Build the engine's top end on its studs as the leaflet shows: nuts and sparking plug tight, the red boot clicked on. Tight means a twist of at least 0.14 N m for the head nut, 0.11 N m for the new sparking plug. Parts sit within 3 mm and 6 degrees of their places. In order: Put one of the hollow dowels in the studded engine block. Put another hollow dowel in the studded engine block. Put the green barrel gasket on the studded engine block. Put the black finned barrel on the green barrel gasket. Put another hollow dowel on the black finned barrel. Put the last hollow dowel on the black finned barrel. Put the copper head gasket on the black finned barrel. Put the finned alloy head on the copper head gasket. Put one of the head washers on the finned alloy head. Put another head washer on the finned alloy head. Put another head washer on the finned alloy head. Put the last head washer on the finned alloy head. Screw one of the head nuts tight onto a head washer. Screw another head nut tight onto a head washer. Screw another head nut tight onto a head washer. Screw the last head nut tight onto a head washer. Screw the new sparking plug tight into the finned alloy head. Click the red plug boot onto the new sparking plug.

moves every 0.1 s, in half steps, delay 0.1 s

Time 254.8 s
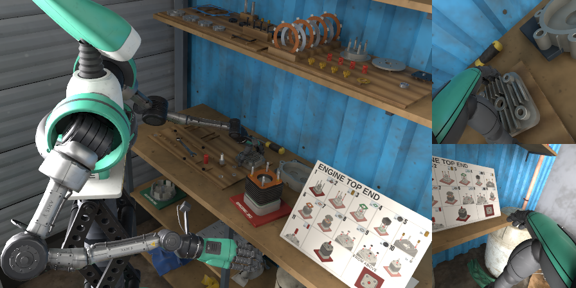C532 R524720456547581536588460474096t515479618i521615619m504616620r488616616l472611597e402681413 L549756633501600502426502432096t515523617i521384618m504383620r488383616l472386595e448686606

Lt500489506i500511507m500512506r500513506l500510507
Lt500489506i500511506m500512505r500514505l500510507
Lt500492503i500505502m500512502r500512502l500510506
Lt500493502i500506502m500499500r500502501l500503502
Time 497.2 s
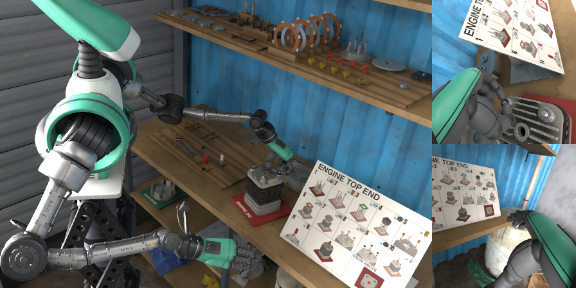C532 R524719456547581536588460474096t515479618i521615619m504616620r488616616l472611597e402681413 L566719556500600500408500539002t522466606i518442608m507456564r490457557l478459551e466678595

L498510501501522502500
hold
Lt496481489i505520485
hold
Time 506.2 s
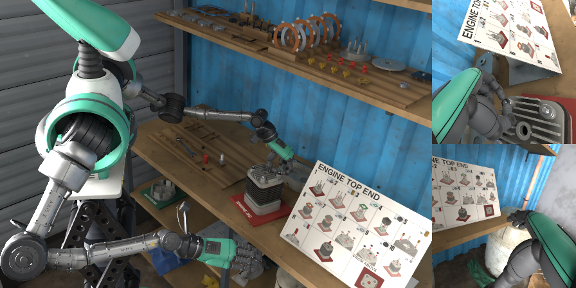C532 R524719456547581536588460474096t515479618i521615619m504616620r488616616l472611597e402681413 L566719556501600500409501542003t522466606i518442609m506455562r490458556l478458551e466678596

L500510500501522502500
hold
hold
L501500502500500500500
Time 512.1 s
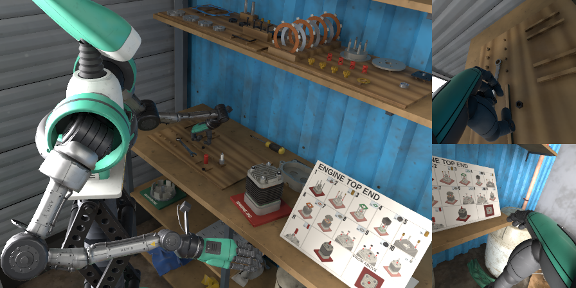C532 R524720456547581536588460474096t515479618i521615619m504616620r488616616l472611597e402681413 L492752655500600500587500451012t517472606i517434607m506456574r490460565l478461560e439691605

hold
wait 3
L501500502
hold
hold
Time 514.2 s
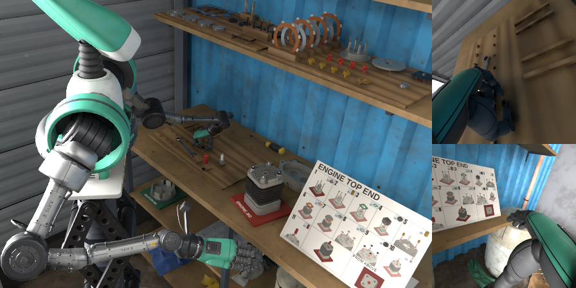C532 R524720456547581536588460474096t515479618i521615619m504616620r488616616l472611597e402681413 L494761658500600500586500449012t517472606i517434607m506456574r490460565l478461560e445689605

L500502500
L500502500
L500504500
Lt500498501i500502501
Lt500496501i500504501
hold
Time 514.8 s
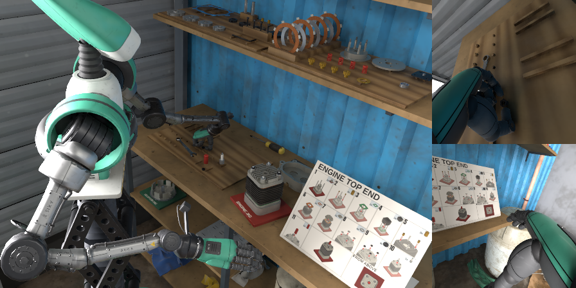C532 R524720456547581536588460474096t515479618i521615619m504616620r488616616l472611597e402681413 L494761658500600500586500449011t517472606i517434608m506456574r490460565l478461560e445689605

Lt501496500i501505500
Li501505500
Li501505500
L497502500t500498500i500505500
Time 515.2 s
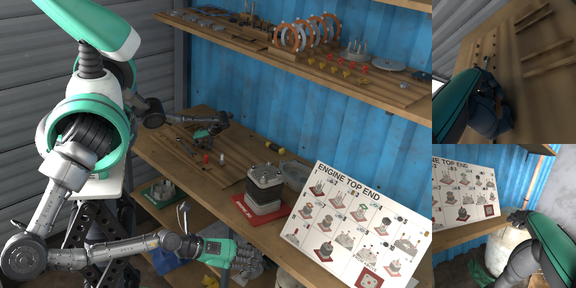C532 R524720456547581536588460474096t515479618i521615619m504616620r488616616l472611597e402681413 L495761658500600500586500449006t517468607i518439608m506456574r490460565l478461560e445689605

Lt500497500i500505500
L498504501t500501500i500501500
L500504500t500498498i500502498m500500499r500499499l501500499
Lt501497498m500500497r500500497l501500497
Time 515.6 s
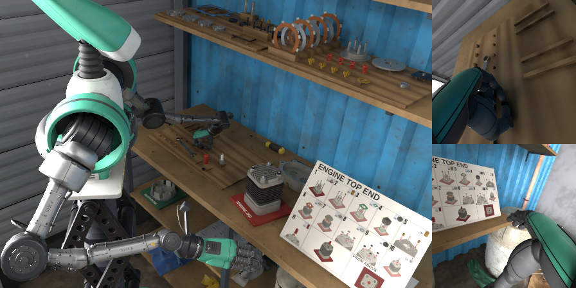C532 R524720456547581536588460474096t515479618i521615619m504616620r488616616l472611597e402681413 L494761658500600500586500449003t517468607i518443608m507456574r490460565l478461560e445689605

Lt501496498i501503499r500500497
Lt500497499m500500497r500500497l500500497
Lm500500497r500500497
Li500504499m500500497l500500498
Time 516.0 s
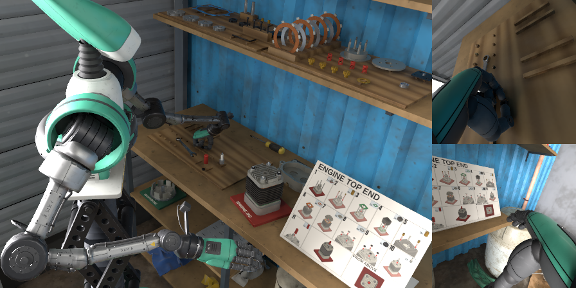C532 R524720456547581536588460474096t515479618i521615619m504616620r488616616l472611597e402681413 L494761658500600500586500449002t518466606i519442607m507456570r490460562l479461556e445689605

L500502500m500500497r500499497l501499498
L500498500
L500494500m500500497l500499498
L500488500
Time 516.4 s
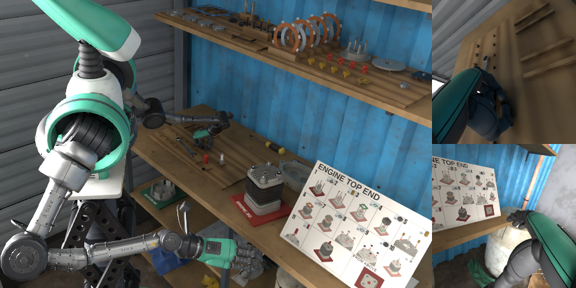C532 R524720456547581536588460474096t515479618i521615619m504616620r488616616l472611597e402681413 L494761658500600500586500449002t518466606i518442608m507456567r490459559l479460554e445689605

L500482500500502500500i501504498m500499498r500499499
L502480496500504500500
L505478490500506500500
L513472476500516500500
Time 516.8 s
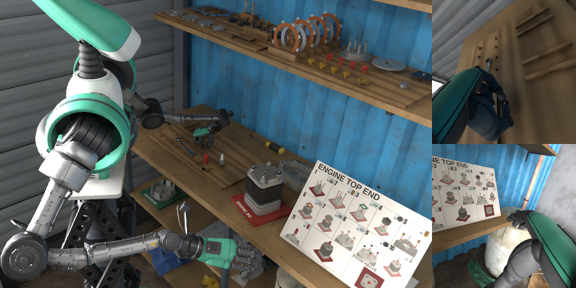C532 R524720456547581536588460474096t515479618i521615619m504616620r488616616l472611597e402681413 L495758657500600500585500448002t518466606i519442608m507455564r490458558l479459553e443689605

L522462458500530500500
L533450437500544500500
L542442420498556501500
L549442409498564501500
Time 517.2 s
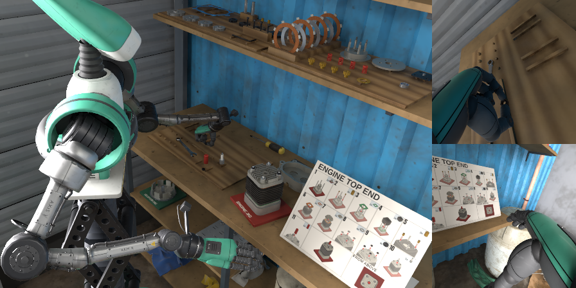C532 R524720456547581536588460474096t515479618i521615619m504616620r488616616l472611597e402681413 L499750649500600500573500432002t518466606i519442608m507455564r490458558l479459553e437693604

L552442403498568501500e477506501
L552442401498568501500e487500506
L553442402500568500500e496498508
L553442402500570500500e504496507
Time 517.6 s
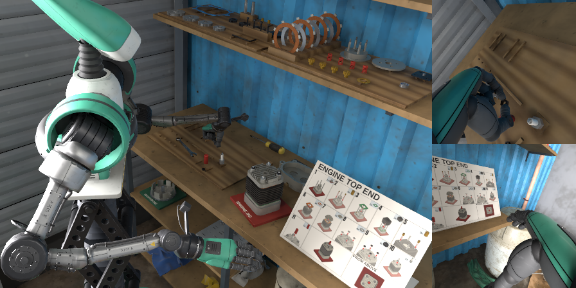C532 R524720456547581536588460474096t515479618i521615619m504616620r488616616l472611597e402681413 L511735627500600500528500404002t518466606i519442608m507455564r490458558l479459553e432694604

L553442402498570501500e512492508
L553440402497568500500
L553440402497568500500
L553444402498570501500
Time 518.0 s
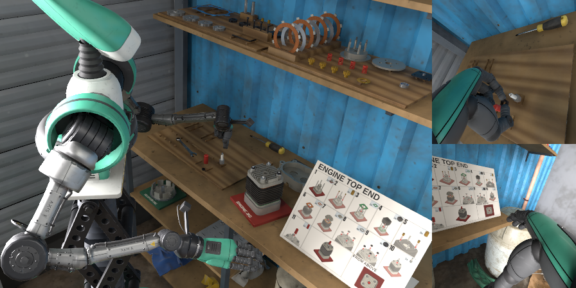C532 R524720456547581536588460474096t515479618i521615619m504616620r488616616l472611597e402681413 L521723606500600500478500403002t518466606i519442608m507455564r490458558l479459553e436693605

L555450404498570501500
L555462404497570500500
L555472401497570500500e536486496
L555484398499572498500
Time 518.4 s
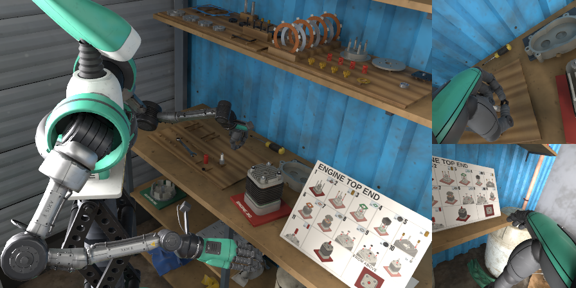C532 R524720456547581536588460474096t515479618i521615619m504616620r488616616l472611597e402681413 L531714588499600500438500422002t518466606i519442608m507455564r490458558l479459553e442691604

L556494400499572498500
L556500400497572500500
L555502404497568500500
L548504417497560500500
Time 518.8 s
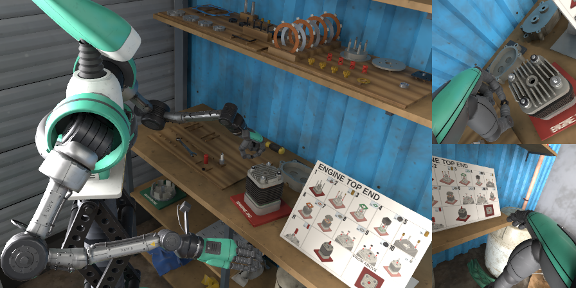C532 R524720456547581536588460474096t515479618i521615619m504616620r488616616l472611597e402681413 L542712567499600501407500463002t518466606i519442608m507455564r490458558l479459553e450688601

L538504434497548500500
L525504455499532498500
L515504474499518498500
L508504491499508498500
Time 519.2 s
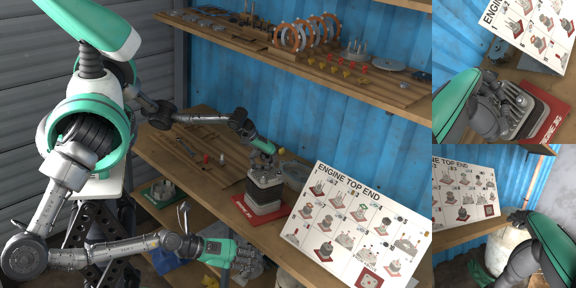C532 R525720456547581536588460474096t515479618i521615619m504616620r488616616l472611597e402681413 L550713552499600501400499498002t518466606i519442608m507455564r490458558l479459553e457686596

hold
L500500500
hold
L502500499497500500500
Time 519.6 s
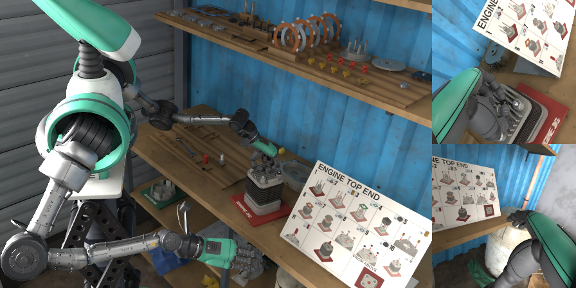C532 R524720456547581536588460474096t515479618i521615619m504616620r488616616l472611597e402681413 L551713550500600500400500502002t518466606i519442608m507455564r490458558l479459553e457686596

L500506494
L499514490496500498500
L498518488
L498518491497500497500
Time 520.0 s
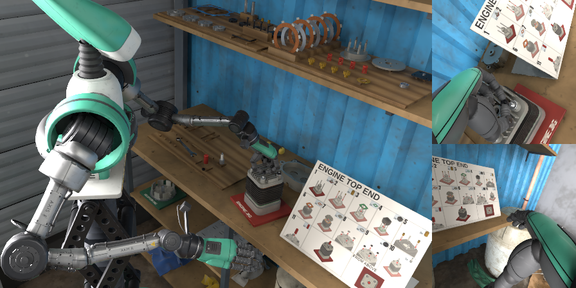C532 R524720456547581536588460474096t515479618i521615619m504616620r488616616l472611597e402681413 L551715549501600498400501502002t518466606i519442608m507455564r490458558l479459553e456686596

hold
hold
hold
hold
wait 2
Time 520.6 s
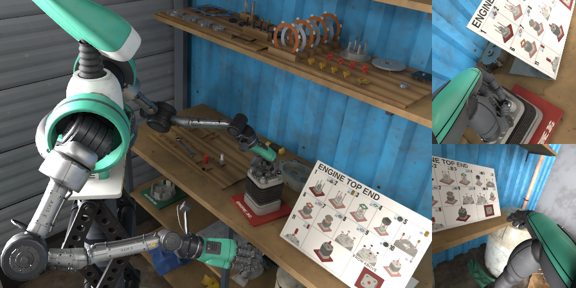C532 R524720456547581536588460474096t515479618i521615619m504616620r488616616l472611597e402681413 L551717548502600497400502502002t518466606i519442608m507455564r490458558l479459553e455687595

L500500503t500498499i501505497r499499499l500499499
L500504503
L501510502
L501510502
L501508502
